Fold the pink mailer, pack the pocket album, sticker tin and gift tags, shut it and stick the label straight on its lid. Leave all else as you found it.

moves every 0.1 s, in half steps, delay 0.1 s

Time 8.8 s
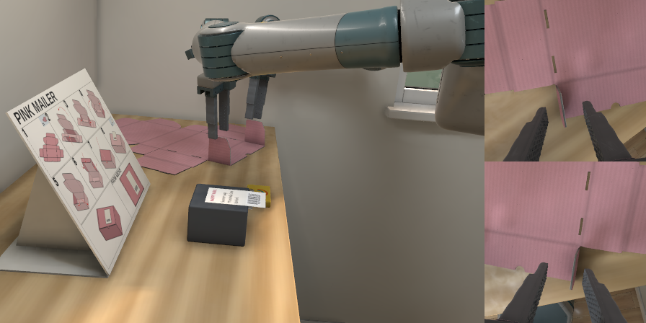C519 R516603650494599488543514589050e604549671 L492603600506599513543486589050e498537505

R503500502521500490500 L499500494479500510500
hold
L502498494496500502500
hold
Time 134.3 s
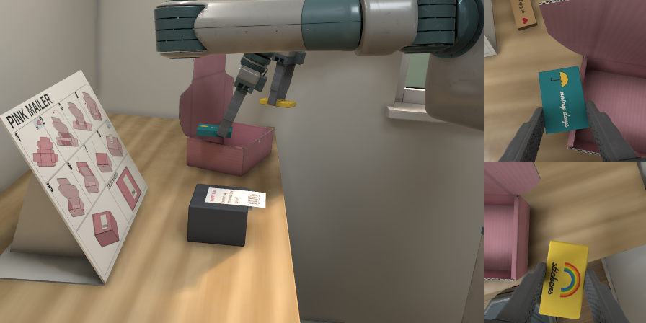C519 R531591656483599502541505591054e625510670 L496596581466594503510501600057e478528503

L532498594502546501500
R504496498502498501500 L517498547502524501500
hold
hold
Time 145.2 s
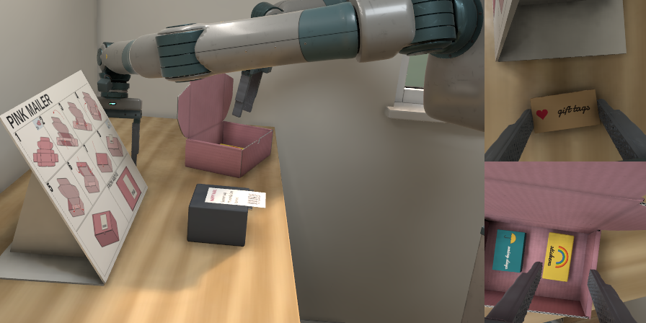C519 R509593625482598508538499593065e600510650 L430620562502598481401500490089e480537507

R621500592e610492585 L523362491500508500500e489442469
R618498590 L541366477500516500500
R616498589 L571396460498530499500
R616498589 L598424447498540499500
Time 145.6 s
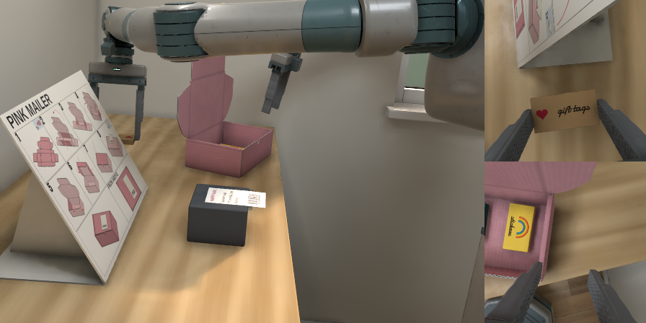C519 R530593641481598508538500593065e620508666 L433598561500598482400499494089e478527500

R618498590 L618446438499546497500
R613498587 L627454436499550497500
R580500561 L632460447498556496500
R541500529 L631466463498564496500e512482441
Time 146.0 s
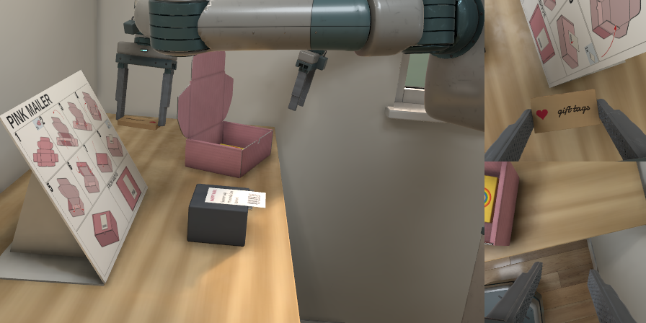C519 R550593657481598507538500593065e642507677 L451586551495598482402498520089e479523481

L622480495498572496500
L611492524498576496500
L603500547498578496500
R503498502 L600502559499580497500
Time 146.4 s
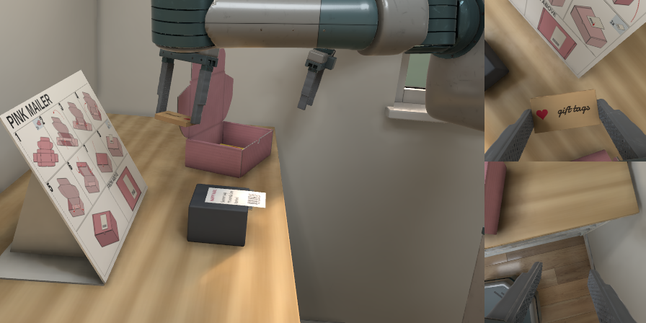C519 R554593661482598507538500593065e647508679 L473582549488598485419499558089e481521474

L599502564499580497500
L598502566501580498500
L590506575500580500500e489508581
Re494500498 L579512589500578500500
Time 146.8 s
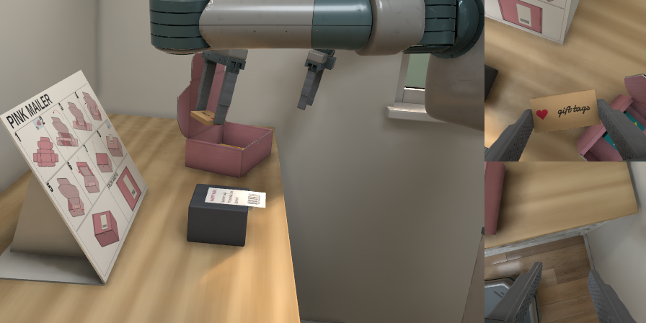C519 R555593661482598507538500593065e647507679 L489583559483598491456500590089e479523483

L555524611500572500500
L532534628501564498500
L513542639501556498500
L503542643503552499500
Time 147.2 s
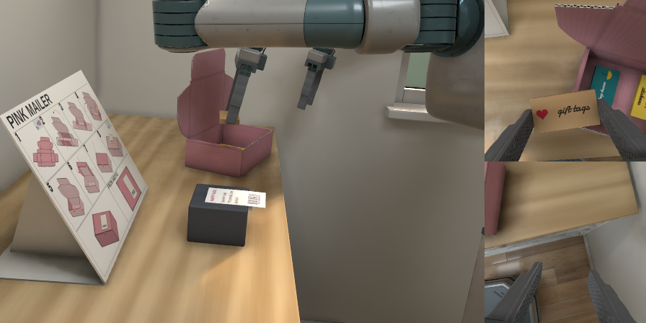C519 R554593661482598507538500593065e646507679 L500586577481598499499501600089e478525501

L501542643502552501500
L502540634502548501500
L502528594502534501500
hold
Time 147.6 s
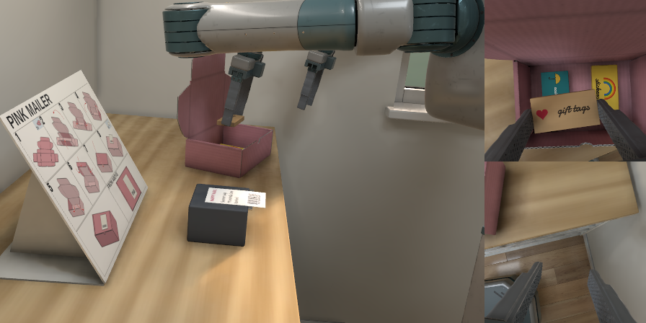C519 R554593661482598507538500593065e646507679 L500594603483598505531501595089e480530521

hold
hold
hold
hold
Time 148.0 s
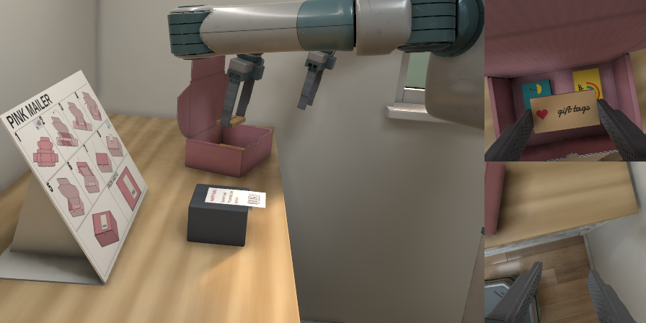C519 R555593661482598507538500593065e646507679 L500596608483598507538500592089e481531524

hold
R500500500 L500498500
R501500498 L500498500
R501500498
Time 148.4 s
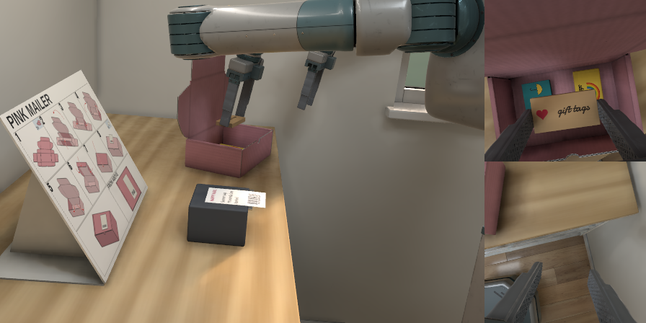C519 R554593661482598507538500593065e646507679 L500596609483598507538500593089e481531524

hold
hold
hold
L498528499502498501500
L494558498
